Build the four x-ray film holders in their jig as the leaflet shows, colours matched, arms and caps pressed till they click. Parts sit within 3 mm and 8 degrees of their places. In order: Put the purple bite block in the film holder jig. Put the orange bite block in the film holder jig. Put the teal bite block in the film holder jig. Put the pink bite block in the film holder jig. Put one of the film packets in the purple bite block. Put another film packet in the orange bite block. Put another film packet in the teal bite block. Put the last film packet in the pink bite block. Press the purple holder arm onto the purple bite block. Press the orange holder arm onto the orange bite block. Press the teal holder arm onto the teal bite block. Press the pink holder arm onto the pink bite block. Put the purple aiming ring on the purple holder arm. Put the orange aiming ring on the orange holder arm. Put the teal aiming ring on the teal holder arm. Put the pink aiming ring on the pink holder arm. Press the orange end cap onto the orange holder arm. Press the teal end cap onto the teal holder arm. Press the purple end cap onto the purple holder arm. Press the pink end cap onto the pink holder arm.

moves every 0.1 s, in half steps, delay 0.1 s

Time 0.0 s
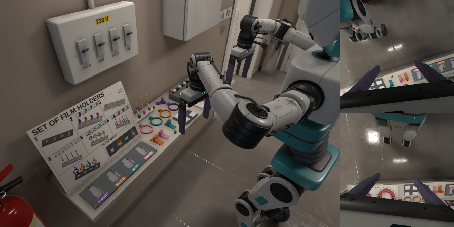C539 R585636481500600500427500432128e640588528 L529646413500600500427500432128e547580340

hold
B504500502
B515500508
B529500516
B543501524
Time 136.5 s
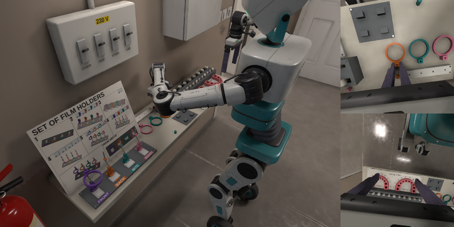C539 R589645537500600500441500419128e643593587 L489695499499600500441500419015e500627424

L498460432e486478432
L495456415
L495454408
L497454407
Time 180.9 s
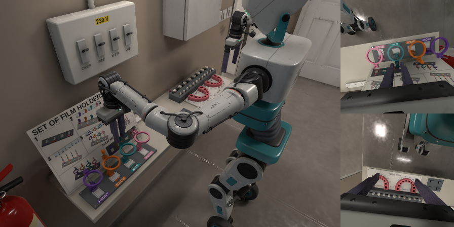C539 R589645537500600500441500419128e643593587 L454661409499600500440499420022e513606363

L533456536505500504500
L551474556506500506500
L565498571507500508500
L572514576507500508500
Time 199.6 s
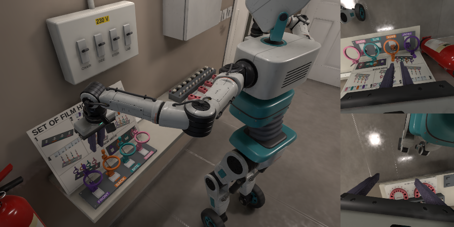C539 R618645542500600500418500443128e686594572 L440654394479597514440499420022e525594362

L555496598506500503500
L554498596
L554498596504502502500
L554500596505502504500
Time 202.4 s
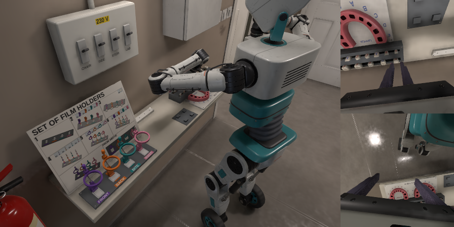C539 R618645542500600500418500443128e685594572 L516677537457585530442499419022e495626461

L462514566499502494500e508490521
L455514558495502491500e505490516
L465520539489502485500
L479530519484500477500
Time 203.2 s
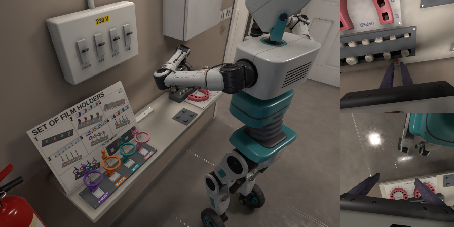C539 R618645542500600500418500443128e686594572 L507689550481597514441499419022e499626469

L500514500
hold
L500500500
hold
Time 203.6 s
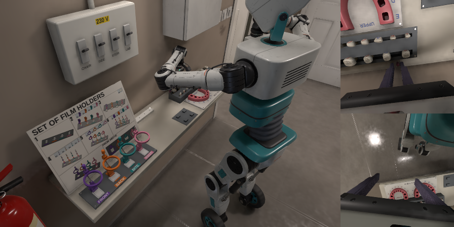C539 R618645542500600500418500443128e686594572 L507691550483598512441500419022e499627469

hold
hold
L498500501
hold
hold
L500500500
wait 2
L499512498
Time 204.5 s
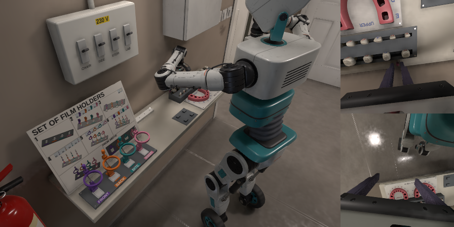C539 R618645542500600500418500443128e686594572 L507691550483598512441500419022e499627469

L499522498500502500500
L499526498
L500522500
L500514500
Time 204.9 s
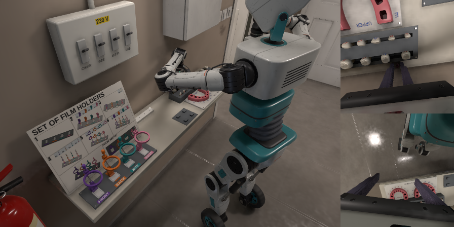C539 R618645542500600500418500443128e686594572 L507696549483598512440500420022e500629468

hold
hold
L500500500500500500478
hold
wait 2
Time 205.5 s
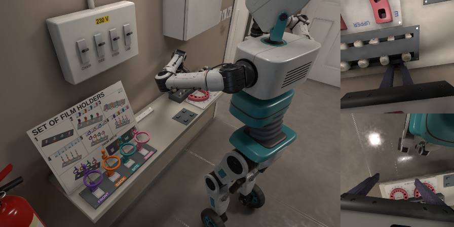C539 R618645542500600500418500443128e686594572 L507697550483598513440500420022e500629468

hold
hold
hold
hold
L500484500
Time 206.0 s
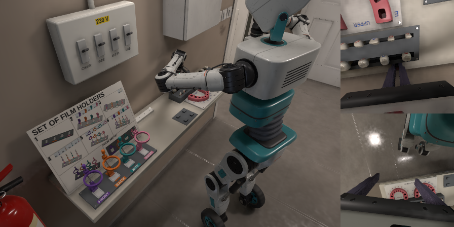C539 R618645542500600500418500443128e686594572 L507697550483598513440500420012e500629468

L500468500502500503500
L500450500508500509500
L499442498513500518500e484476488
L499446498517500525500
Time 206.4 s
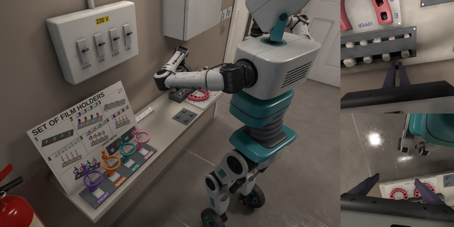C539 R618645542500600500418500443128e686594572 L507687550476595518440500420012e497626467

L504458495518500527500
L516470484518500522500
L527478471512500516500
L536486458506500510500
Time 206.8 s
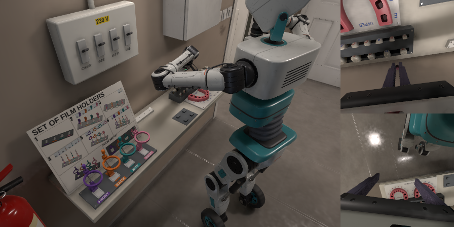C539 R618645542500600500418500443128e686594572 L510680546461587530440500420012e495625463

L538490450503500505500
L525488439e487496473
L506484427
L482480413495500496500
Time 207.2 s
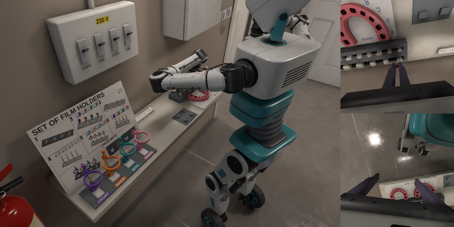C539 R618645542500600500418500443128e686593572 L515676533458585531440500420012e492625457

L464476406494500494500
L456476401493500492500
L456480401493498492500
L453484400493498492500
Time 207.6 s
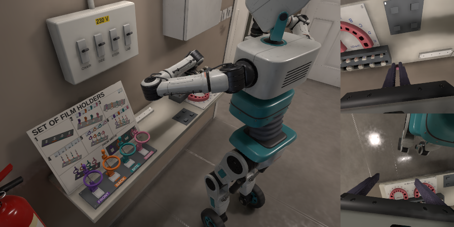C539 R618645542500600500418500443128e686593572 L507671512463588529440501420012e486619434

L453490400492500493500
L453492400493500492500
L453490400493500492500
L455484399493500492500
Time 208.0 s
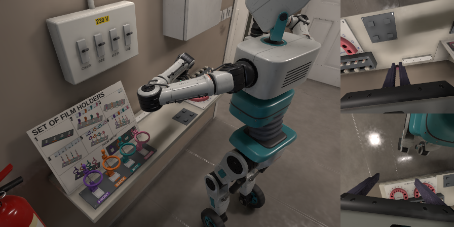C539 R618645542500600500418500443128e686593572 L497669490468591524440500420012e489610404

L456482401493500492500
L454480402493500492500
L453480400493500492500e577450397
L453480400494500494500e582464411
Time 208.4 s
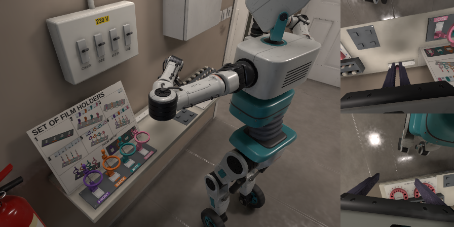C539 R618646542500600500418500443128e686594572 L487665468473594520440500420012e504597379

L454478402494500494500
L456478401493500492500
L454480402493500492500
L453480400493500492500
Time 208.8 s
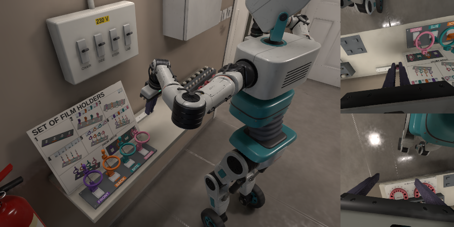C539 R618645542500600500418500443128e686594572 L478660446478596517440501420012e521590365

L457482402492500493500e547494473
L461486414493500495500
L467492431495500496500
L480506458
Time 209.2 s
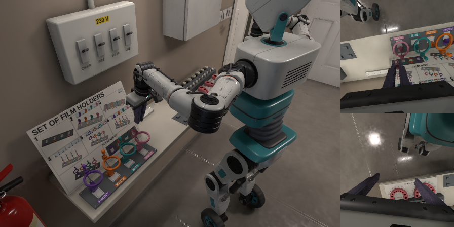C539 R618645542500600500418500443128e686594572 L469657427483598514439501420012e529589361

L494516485
L499514498
hold
hold
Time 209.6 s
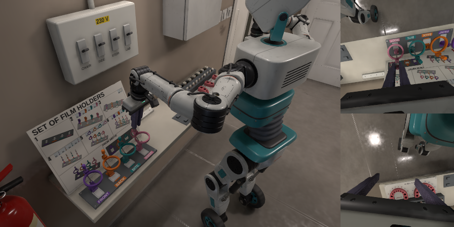C539 R618645542500600500418500443128e686594572 L468659425483598513439500420012e530589361

hold
L500504500
L500508500
L500512500
L500512500
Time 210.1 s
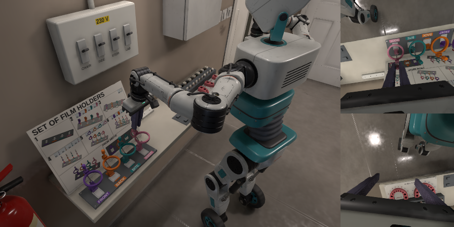C539 R618645542500600500418500443128e686594572 L468661425483598513439500420012e530589361

hold
hold
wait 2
L500506500
L500512500
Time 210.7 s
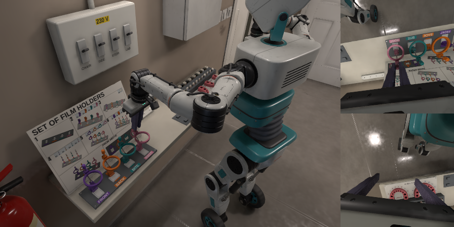C539 R618645542500600500418500443128e686594572 L468662425483598513439500420012e529589361

L500516500
L502518499
hold
L501516497
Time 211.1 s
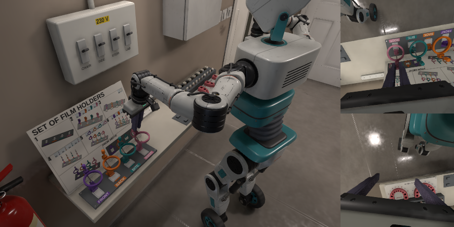C539 R619645542500600500418500443128e686594572 L468663425482597513439500420012e530589360

hold
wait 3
L502512499
L502506499
L502500499
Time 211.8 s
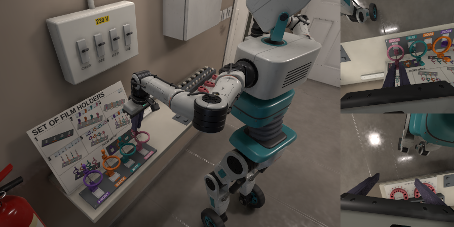C539 R619646542500600500418500443128e686594572 L468663425482597513440500420012e530589361

L502496499
L500496500
hold
hold
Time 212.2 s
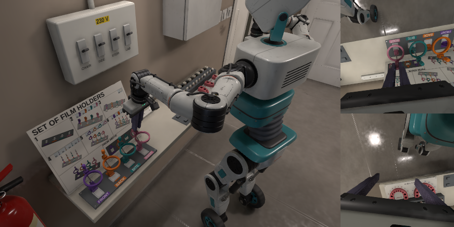C539 R618645542500600500418500443128e686594572 L468662425483598513439500420012e529589361

hold
L500502500
L500504500500500500510
hold
hold
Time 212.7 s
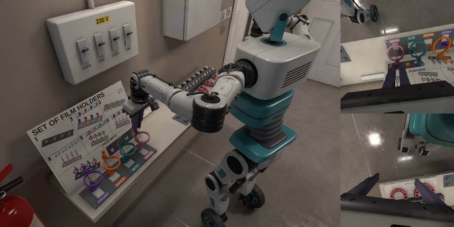C539 R618645542500600500418500443128e686594572 L468663425483598513439500420012e529589361

hold
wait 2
L500498500
L500484500
L503470494
